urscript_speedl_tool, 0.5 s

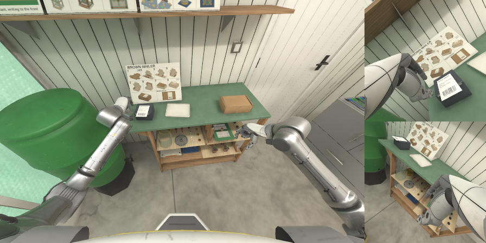R 306 551 354, -16 98 -8, -42 0 91, 33, tips 13 17 134, 16 85 135, 6 47 80, -11 44 71. L -315 524 583, -1 86 50, 1 50 -86, 17, tips 15 -27 134, 16 -74 135, 7 -47 80, -11 -43 71. Base. Head 0 48. Camera 695, 0 74 67, 100 0 0

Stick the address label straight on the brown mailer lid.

speedl(in_tool([0.000, 0.000, 0.000, 0.00, 0.00, 0.00]), a=5) # right
rq_move(173) # right
set_thumb([0.000, 0.000, 0.000]) # right
set_index([0.000, 0.000, 0.000]) # right
set_middle([0.000, 0.000, 0.000]) # right
set_ring([0.000, 0.000, 0.000]) # right
speedl(in_tool([0.052, 0.102, 0.067, 0.56, 0.02, 0.02]), a=5) # left
rq_move(214) # left
set_thumb([0.000, 0.000, 0.000]) # left
set_index([0.000, 0.000, 0.000]) # left
set_middle([0.000, 0.000, 0.000]) # left
set_ring([0.000, 0.000, 0.000]) # left
set_base([0.000, 0.000, 0.000])
set_head([0.00, 0.00])
